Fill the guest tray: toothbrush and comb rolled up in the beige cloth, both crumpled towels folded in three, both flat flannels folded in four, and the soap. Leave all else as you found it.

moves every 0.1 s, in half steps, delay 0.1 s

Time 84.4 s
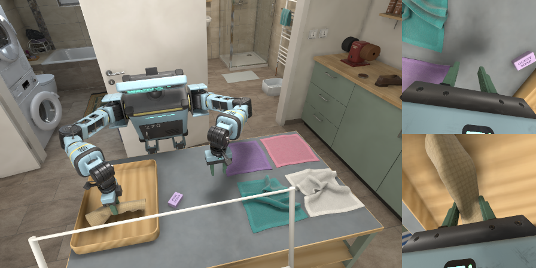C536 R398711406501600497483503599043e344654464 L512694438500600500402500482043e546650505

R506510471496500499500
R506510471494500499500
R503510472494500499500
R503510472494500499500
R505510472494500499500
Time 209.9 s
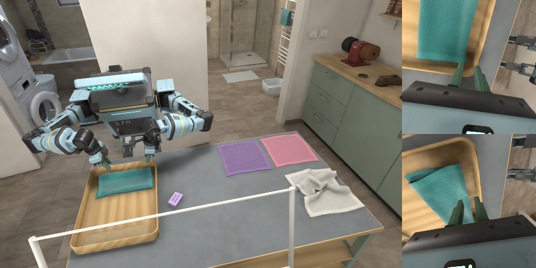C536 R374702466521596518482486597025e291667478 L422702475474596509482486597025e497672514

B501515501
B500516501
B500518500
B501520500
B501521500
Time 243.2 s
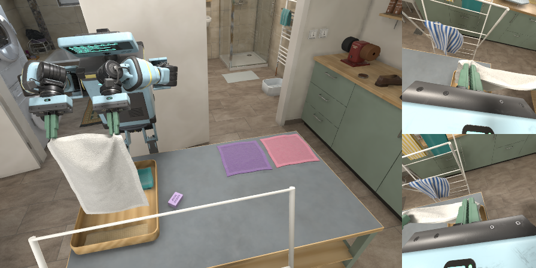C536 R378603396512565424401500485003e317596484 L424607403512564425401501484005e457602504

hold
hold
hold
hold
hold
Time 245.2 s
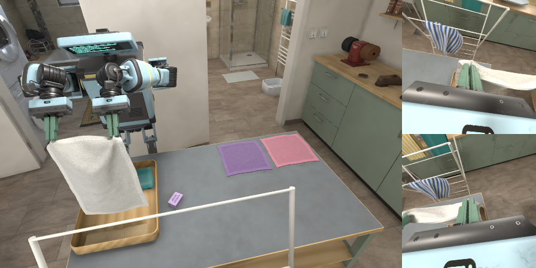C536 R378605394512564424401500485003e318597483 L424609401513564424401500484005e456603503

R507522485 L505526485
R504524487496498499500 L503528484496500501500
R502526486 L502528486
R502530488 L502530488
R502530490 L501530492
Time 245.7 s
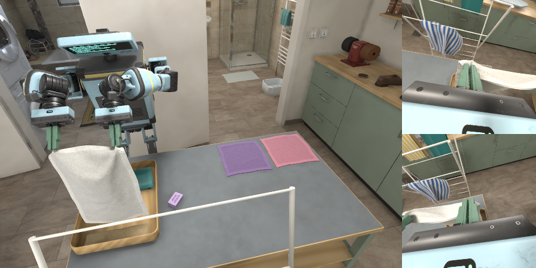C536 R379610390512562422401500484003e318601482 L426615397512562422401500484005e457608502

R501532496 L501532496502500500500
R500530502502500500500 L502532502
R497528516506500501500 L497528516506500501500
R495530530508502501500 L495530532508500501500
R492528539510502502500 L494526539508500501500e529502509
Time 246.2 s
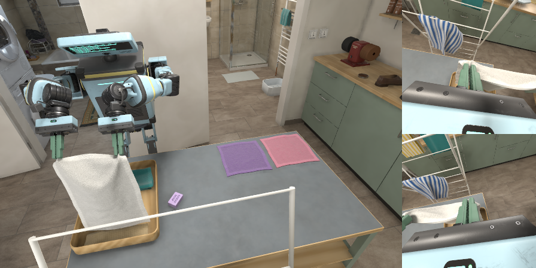C536 R379619390512563423401500484003e316605480 L426625397512563424401500484005e459612502

R491524541510500502500 L493524541510500502500
R493520545510500500500 L493518545510500502500
R492520547510500500500 L492520547510500502500
R492516549508500501500 L494516550508500501500
R492512551508500501500 L492514551508500501500
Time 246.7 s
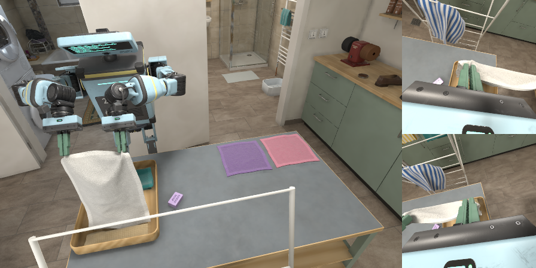C536 R377626401511570429401500484003e308605480 L424631409512570429401500484005e466613504

R492516551510500502500 L491516553510500502500
R492518549510500502500 L492518551510500502500e523498510
R494522548510500502500 L492524547510500502500e521500509
R493526545508500501500 L493526545508500501500
R493530545508500501500 L493528545508500501500
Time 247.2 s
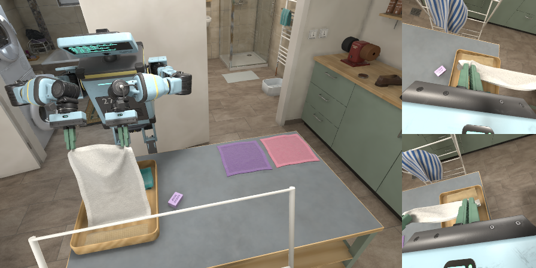C536 R375631415510575435401500484003e300606481 L422636423511575435401500484005e473614507

R493538545510500502500 L493536543510500502500
R494536539510500502500 L494536539510500502500
R494534536508500501500 L494534536508500501500
R496528528506500501500 L496528528506500501500
R497520520 L497522520
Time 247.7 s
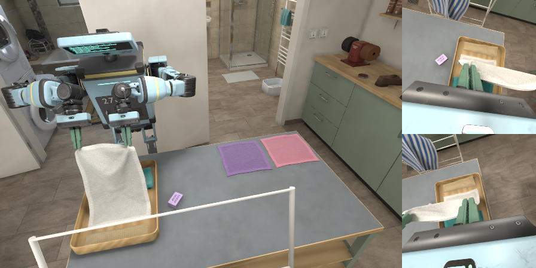C536 R373639426510580440401500484003e295608481 L420645434510580440401500484005e477617508

R498512510502502500500 L498510510502500500500
hold
L500500500
hold
hold
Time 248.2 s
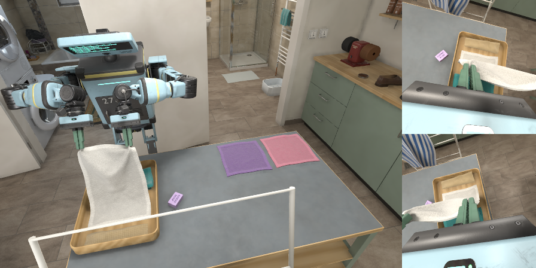C536 R373642429509581442401500485003e294609481 L419648437509581442401500484005e478619509

hold
hold
hold
hold
hold
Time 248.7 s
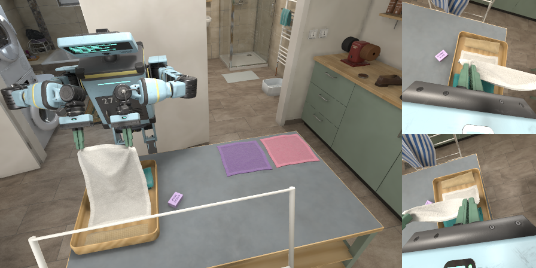C536 R373642429509581442401500484003e294609481 L419648437509581442401500484005e478619509

hold
R500506500 L500506500
R500512500502500500500 L500512500
R498520500 L500520500502500500500
R500524500502500500500 L500526500504500501500e500506500
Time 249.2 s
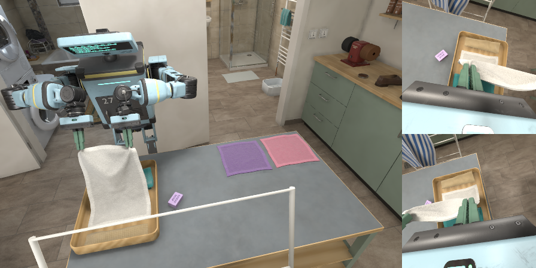C536 R373644429509581442401500484003e294610481 L419649437509581442401500484005e478620509

R501528494 L501528494e496506497
R502528486 L502526486
R504528474 L504528474
R506526464 L506526464
R506530461502500500500 L506530462
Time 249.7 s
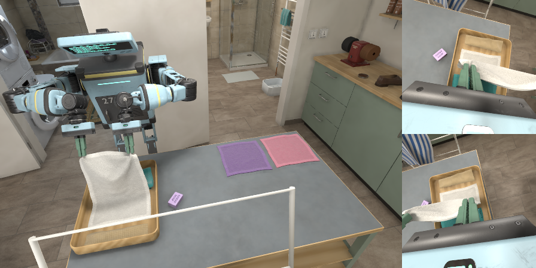C536 R373651426509582443401500484003e295613480 L420656434509582443401500484005e478622508

R506532462 L504532464502502500500
R506532464502500498500 L506532464
R506534464 L506534462502500500500
R506534464502500500500 L506534462502500500500
R504536462 L506536462502500500500
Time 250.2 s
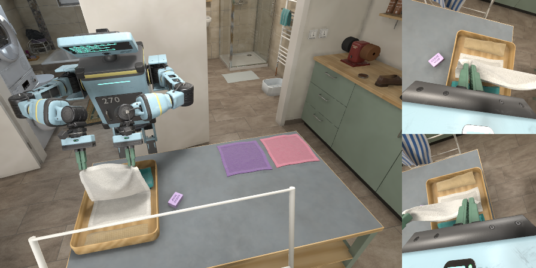C536 R375659416509583445401500484003e300619478 L421665423509583445401500484005e473627505

R506536462502500500500 L506536462502500500500
R506536464502500500500 L506536464502500500500e475510490
R506534464502500500500 L504536464502500500500
R506534464502500500500 L506534464
R505538466502500500500 L505538466502500500500
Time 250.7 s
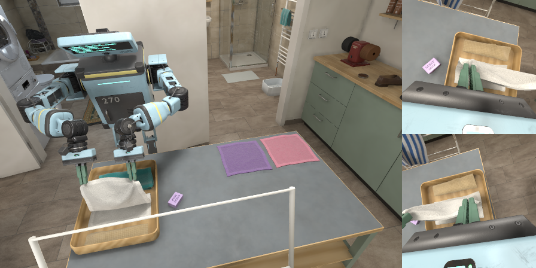C536 R377669405509584447401500484003e307624477 L423674413509584447401500484005e466631502

R506536464502500500500 L506536464502500500500
R505532466502500500500 L505532466502500500500
R505530470 L505530470502500500500
R504524478 L504524478
R503516484502500500500 L503516484
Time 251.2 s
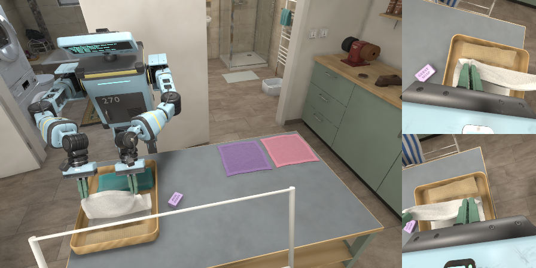C536 R378679396508585449401500484003e317630477 L425684404508586449401500484005e457636500

L501506492500500500500
hold
hold
hold
hold
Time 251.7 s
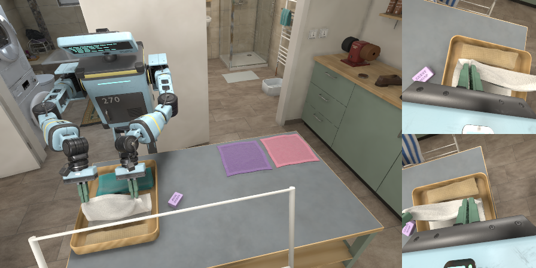C536 R378681394508586449401500484003e320631477 L425686402508586449401500484005e454637499

hold
R500500500
L500500500
R501502496 L501504496
R504506488 L504506488
R505512483 L505512483502500500500
R506518479502500500500 L506516479
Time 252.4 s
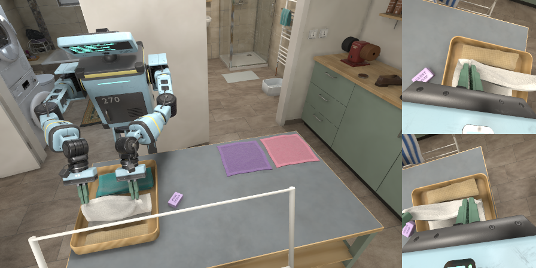C536 R379682393508586450401500484003e322631477 L426687400508586449401500484005e453638499

R503522482 L503522484502500500500
R503526494504502501500 L501526492504500501500
R499530504506502501500 L500530502506500501500
R498534512508500501500 L498532510508500501500
R497536518508500501500 L497534516508500501500
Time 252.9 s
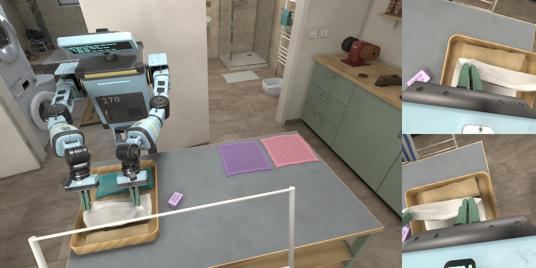C536 R379689391507588453401500484003e330635479 L426694398507588453401500484005e444640498

R496536522508500501500 L497532520508500501500
R494534527508500501500 L498530524508500501500
R495532534508500501500 L495528530506500501500
R494534536506500501500 L495528534506500501500
R494534538506500501500 L497528534506500501500e536510506
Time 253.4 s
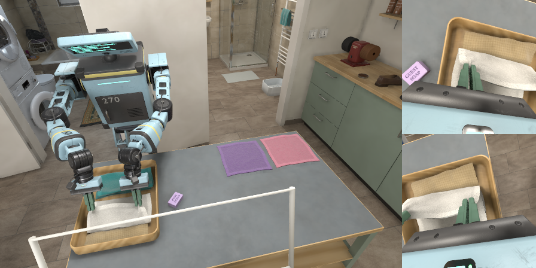C536 R378698398506591459401500484003e326639479 L425703405507591459401500484005e447644499

R494530538508500501500 L497528534506500501500e530506505
R494528536508500501500 L495524534508500501500e525510506
R495526534506500501500 L493522533e523512508
R494530536506500501500 L495524534506500501500
R495522534506500499500 L495518532506500501500
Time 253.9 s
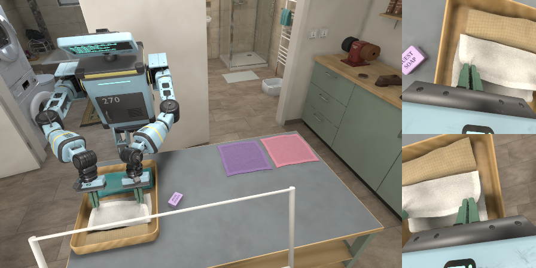C536 R377707408505593464401500484003e318642478 L424710414506593464401500484005e455647501

R495524534506500501500 L495520534506500501500
R493524531506500501500 L495518534506500501500
R495520530506500501500 L495512530506500501500
R496516528 L496510528506500501500
R496514526504500501500 L496508528
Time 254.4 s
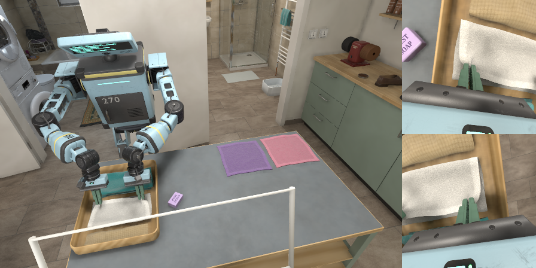C536 R375712416505595469401500484003e312644478 L422714422505595469401500484005e460650503

R496512522504500501500 L498506522504500501500
R499508516 L497504516
R499504508502500500500 L496502510
hold
hold
